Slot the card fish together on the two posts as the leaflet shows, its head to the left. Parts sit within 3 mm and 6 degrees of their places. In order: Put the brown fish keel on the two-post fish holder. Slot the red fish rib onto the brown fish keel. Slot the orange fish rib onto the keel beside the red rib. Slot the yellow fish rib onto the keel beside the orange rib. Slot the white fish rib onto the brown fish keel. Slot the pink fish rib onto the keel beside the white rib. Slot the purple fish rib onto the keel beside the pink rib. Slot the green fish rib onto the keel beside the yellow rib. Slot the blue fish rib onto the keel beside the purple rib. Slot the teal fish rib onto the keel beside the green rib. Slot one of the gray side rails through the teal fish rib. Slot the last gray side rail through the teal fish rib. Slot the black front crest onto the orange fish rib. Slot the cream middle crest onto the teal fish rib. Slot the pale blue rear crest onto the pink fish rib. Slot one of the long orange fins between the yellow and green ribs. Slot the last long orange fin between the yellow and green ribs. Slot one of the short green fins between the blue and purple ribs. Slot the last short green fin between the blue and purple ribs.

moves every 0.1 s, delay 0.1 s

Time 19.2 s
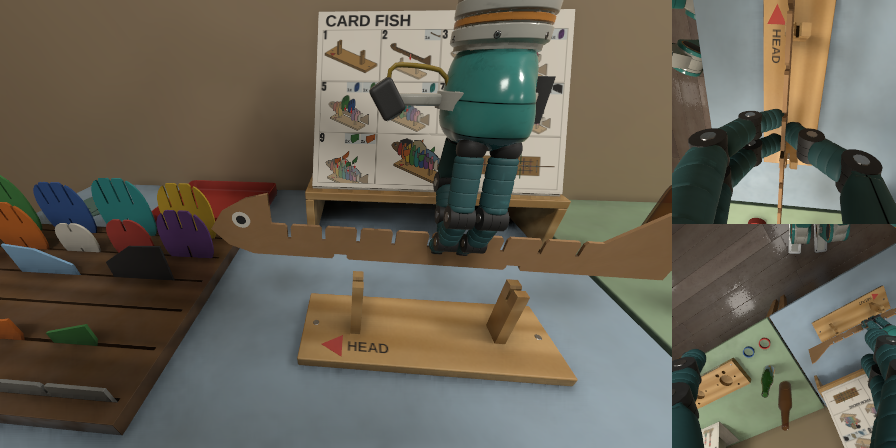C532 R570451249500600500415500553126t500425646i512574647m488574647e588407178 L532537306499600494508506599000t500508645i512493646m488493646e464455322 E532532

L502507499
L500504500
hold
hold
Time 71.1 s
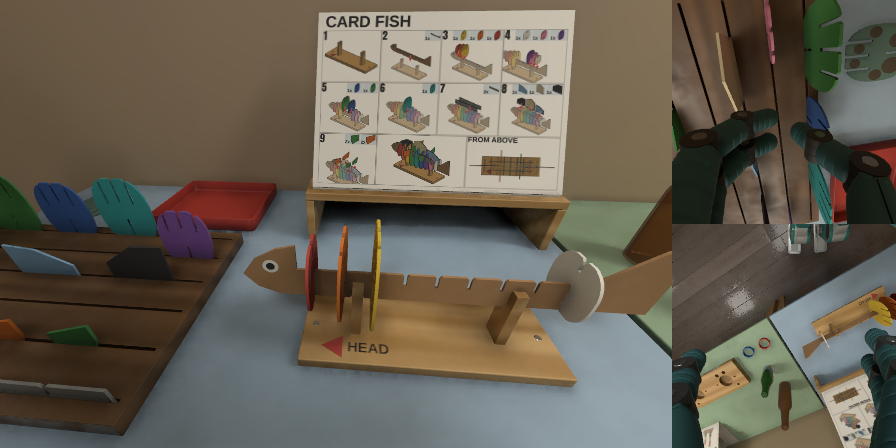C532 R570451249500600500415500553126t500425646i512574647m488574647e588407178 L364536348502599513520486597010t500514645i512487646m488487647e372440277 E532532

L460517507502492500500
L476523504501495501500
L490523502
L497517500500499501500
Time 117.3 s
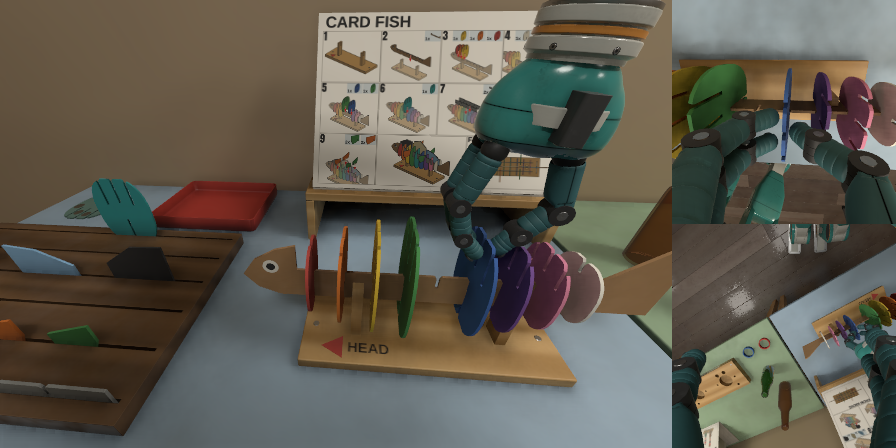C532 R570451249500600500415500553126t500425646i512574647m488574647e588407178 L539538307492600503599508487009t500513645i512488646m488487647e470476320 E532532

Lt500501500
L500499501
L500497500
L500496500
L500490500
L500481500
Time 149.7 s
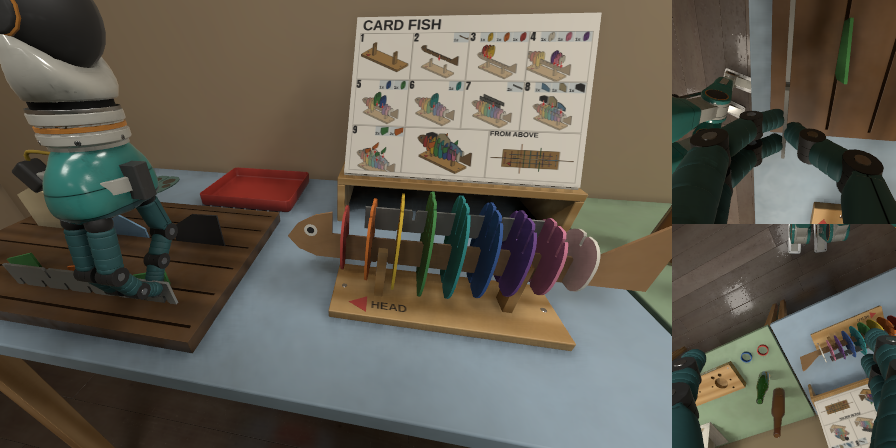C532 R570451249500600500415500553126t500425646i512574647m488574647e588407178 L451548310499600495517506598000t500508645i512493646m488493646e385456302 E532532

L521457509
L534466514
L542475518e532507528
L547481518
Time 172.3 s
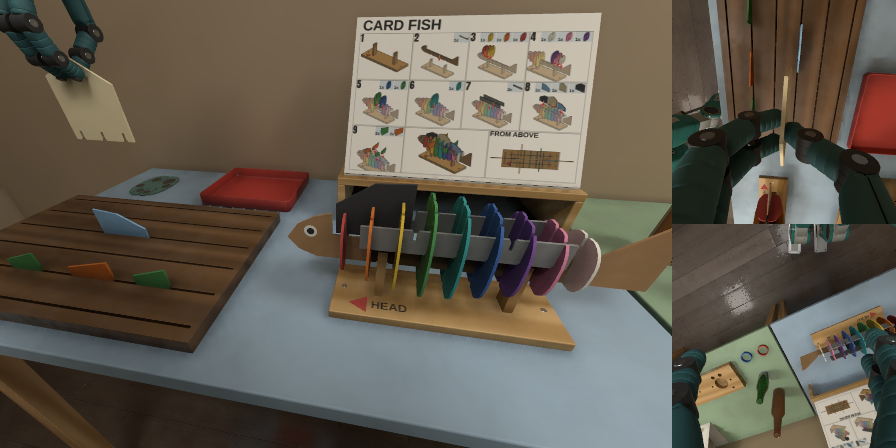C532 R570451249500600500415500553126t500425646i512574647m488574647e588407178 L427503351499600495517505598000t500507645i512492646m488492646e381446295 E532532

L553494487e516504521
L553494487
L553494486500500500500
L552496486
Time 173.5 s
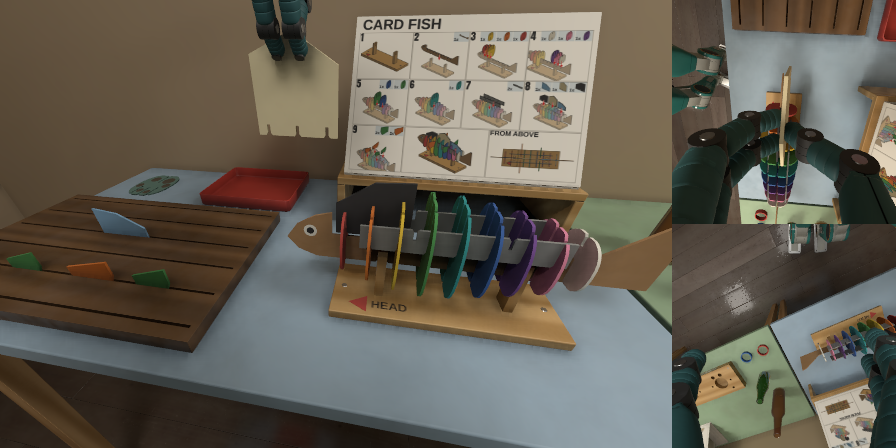C532 R570451249500600500415500553126t500425646i512574647m488574647e588407178 L495498333499600495517506598000t500507645i512492646m488492646e420452321 E532532

L552500487
L553501487
L554501487
L553503487
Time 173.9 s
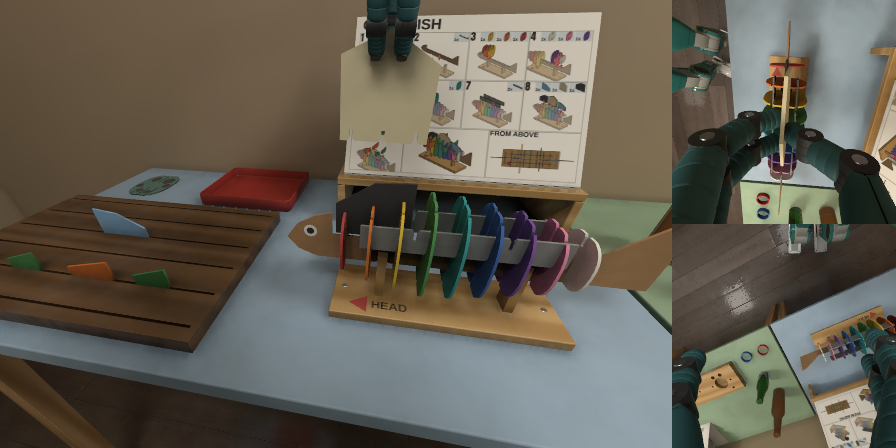C532 R570451249500600500415500553126t500425646i512574647m488574647e588407178 L521498326499600494517506598000t500507645i512492646m488492646e448453324 E532532

L550508487
L540516490
L523523494
L509524497
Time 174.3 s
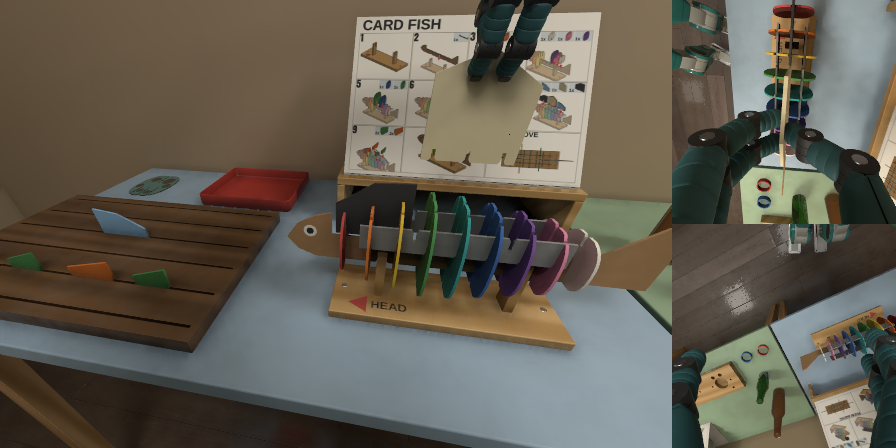C532 R570451249500600500415500553126t500425646i512574647m488574647e588407178 L537503322499600494517506598000t500507645i512492646m488492646e463454322 E532532

L502518500
L500510500
L500504500500500499500
L500501500
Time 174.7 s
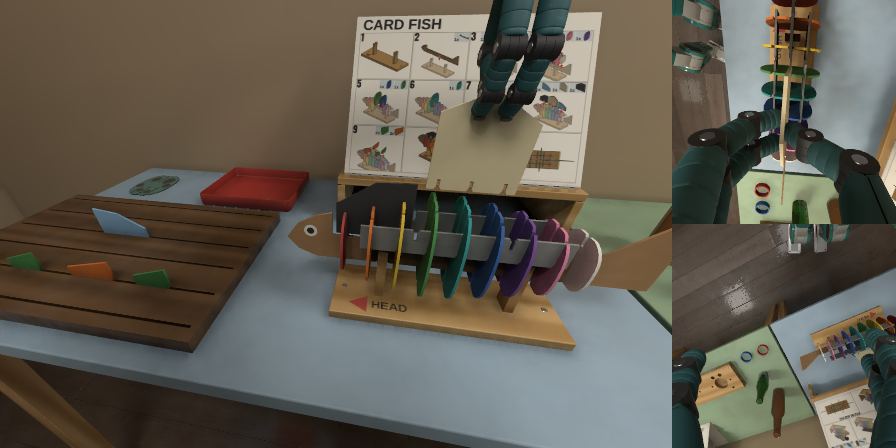C532 R570451249500600500415500553126t500425646i512574647m488574647e588407178 L539510322499600495517505598000t500507645i512492646m488492646e465459321 E532532

hold
hold
L500505501499500500500
L500511501498500501500
L500515500
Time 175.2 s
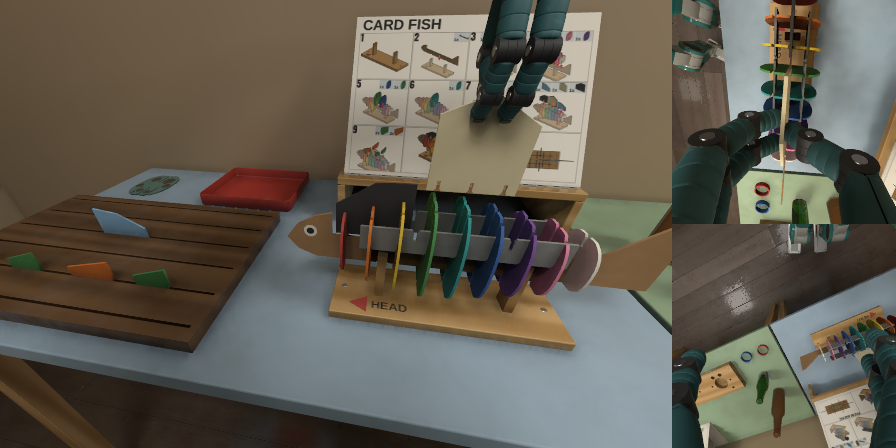C532 R570451249500600500415500553126t500425646i512574647m488574647e588407178 L539511322500600494517506598000t500507645i512492646m488492646e464459322 E532532

L500516500
L500519500
L500521500
L500519500
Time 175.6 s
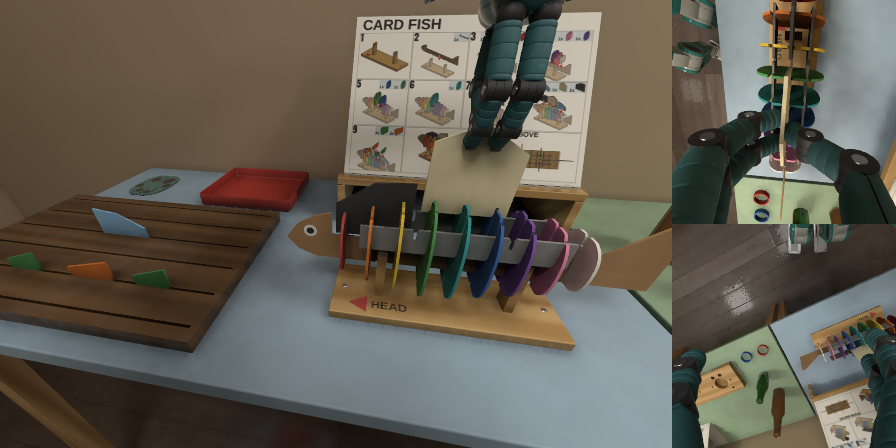C532 R570451249500600500415500553126t500425646i512574647m488574647e588407178 L539520322499600493517507598000t500507645i512492646m488492646e465464322 E532532

L500515500
L500512500
L500510500
L500506500
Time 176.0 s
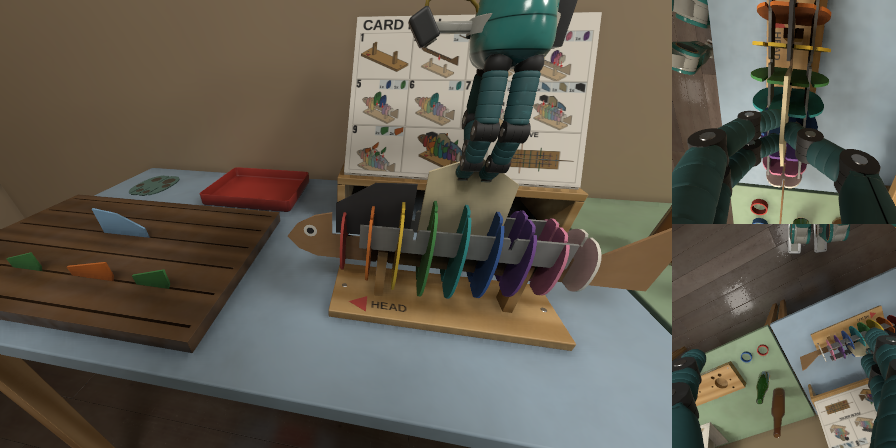C532 R570451249500600500415500553126t500425646i512574647m488574647e588407178 L539526322499600493517507598000t500507645i512492646m488492646e465467322 E532532

hold
hold
L500500500499500500500t500490495i500509496m500509496
Lt500497499i500503499m500503499
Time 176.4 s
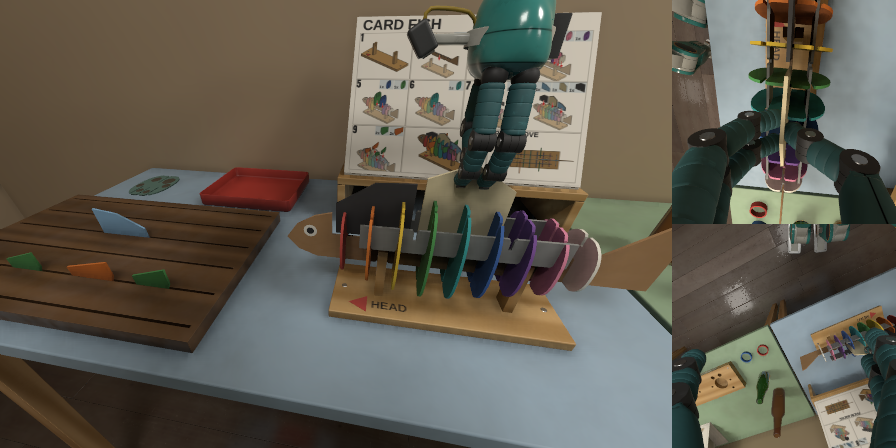C532 R570451249500600500415500553126t500425646i512574647m488574647e588407178 L539527322499600492517508598000t500507645i512492646m488492646e465468322 E532532

Lt500501500i500499500m500499500
Lt500502500i500498500m500498500
Lt500503500i500497500m500497500
Lt500503500i500497500m500497500
Li500497500m500497500
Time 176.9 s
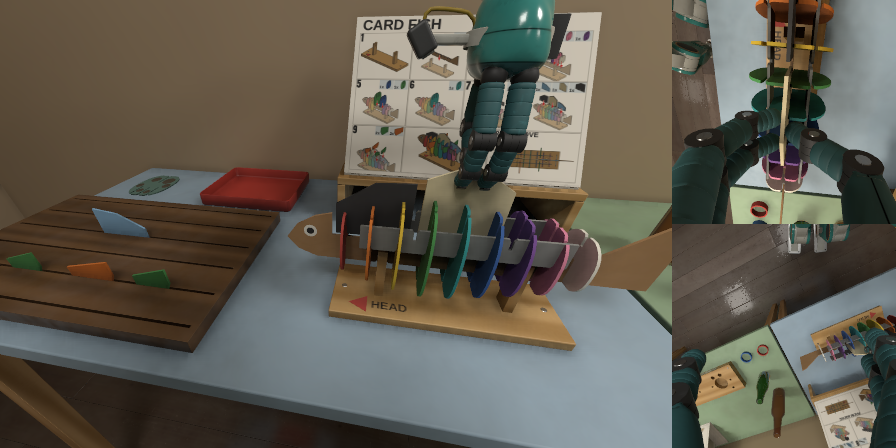C532 R570451249500600500415500553126t500425646i512574647m488574647e588407178 L539527322499600492517508598004t500510645i512490646m488490646e465468322 E532532

Lt500503500
Li500499500
hold
Lt500501500
L500499500
L500498500
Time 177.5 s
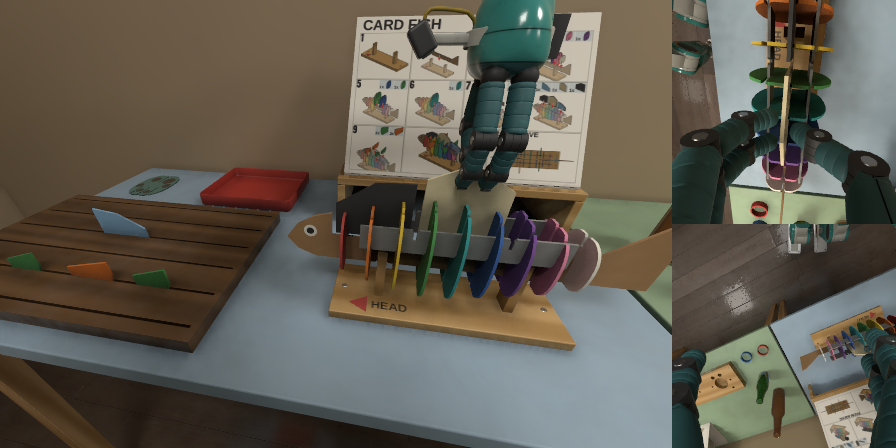C532 R570451249500600500415500553126t500425646i512574647m488574647e588407178 L539527322499600492517508598009t500514646i512487646m488487646e465468322 E532532

L500496500
L500494500
L500486500
L496479501
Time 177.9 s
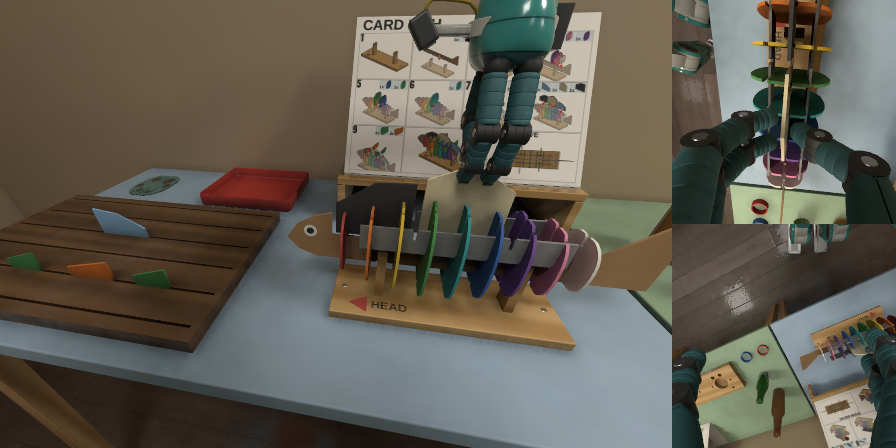C532 R570451249500600500415500553126t500425646i512574647m488574647e588407178 L539523322499600492517508598010t500514646i512487646m488487646e465466322 E532532

L480483506
L461493510
L451499513500500500500
L448500514
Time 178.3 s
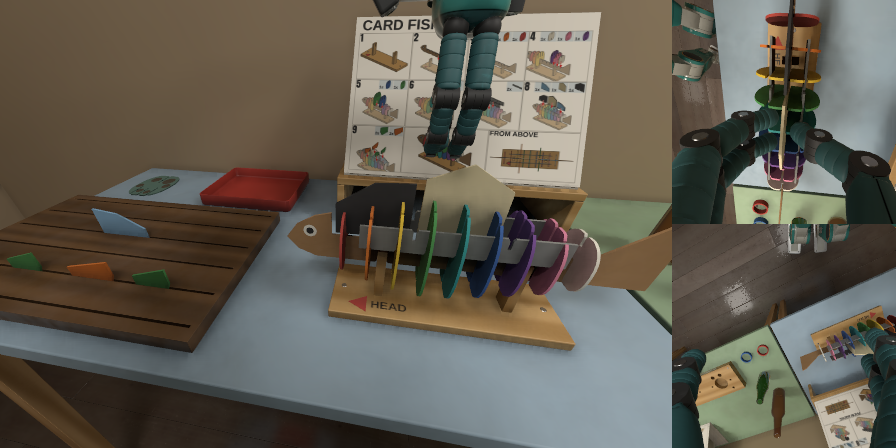C532 R570451249500600500415500553126t500425646i512574647m488574647e588407178 L525519326499600493517507598010t500514646i512487646m488487646e450463325 E532532

L448500514
L448500514e450493498
L448500514
L448500514
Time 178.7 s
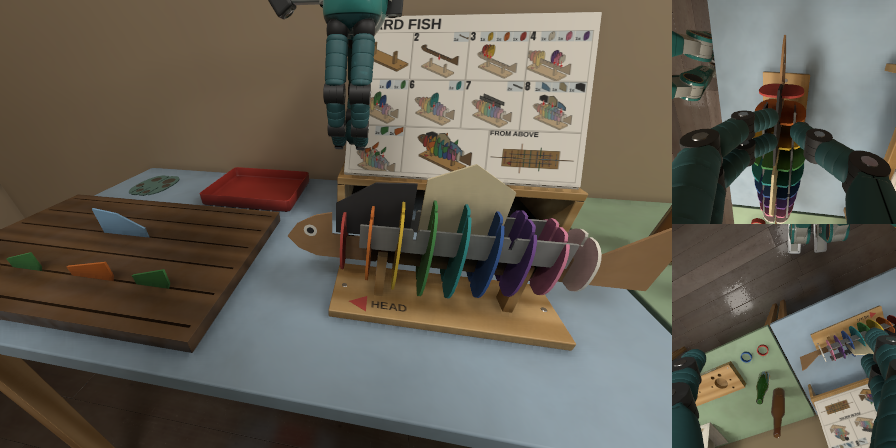C532 R570451249500600500415500553126t500425646i512574647m488574647e588407178 L504519332499600493517507598010t500514646i512487646m488487646e433462325 E532532

L448500514
L448502514501500501500
L448502514
L449502514500500500500
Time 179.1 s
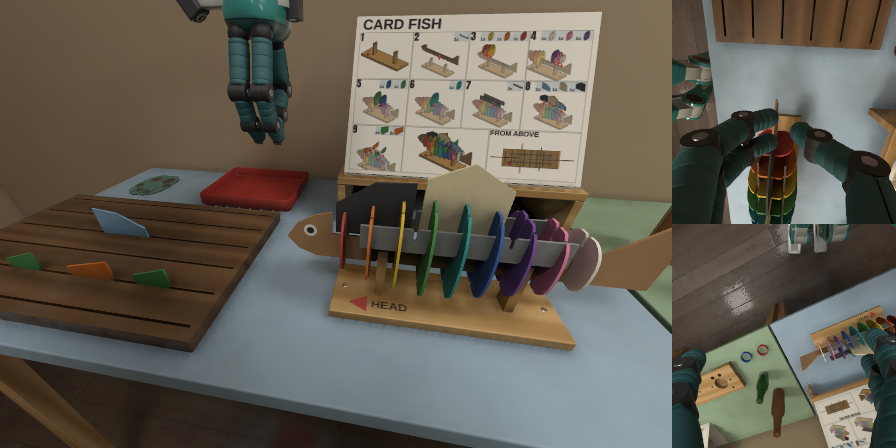C532 R570451249500600500415500553126t500425646i512574647m488574647e588407178 L481519338499600494517506598010t500514646i512487646m488487646e413459320 E532532

L449502514
L448503514
L448504514
L449504514
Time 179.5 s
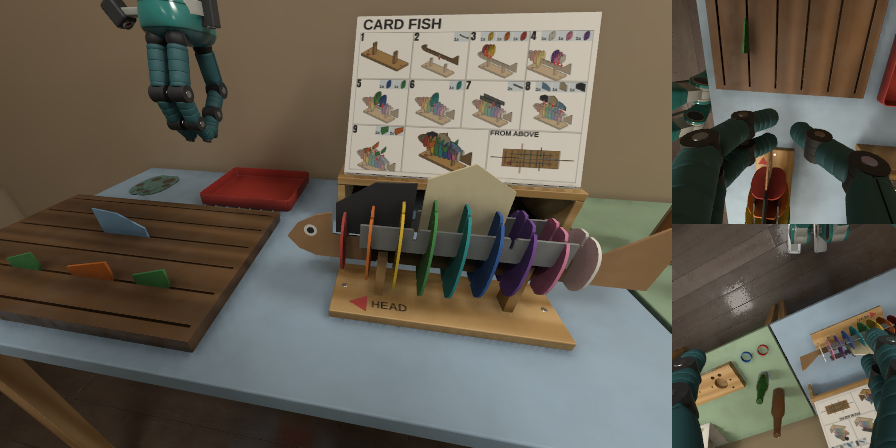C532 R570451249500600500415500553126t500425646i512574647m488574647e588407178 L455521345499600493517507598010t500514646i512487646m488487646e393455309 E532532

L449504514
L448505514
L448506514501500500500
L448506514
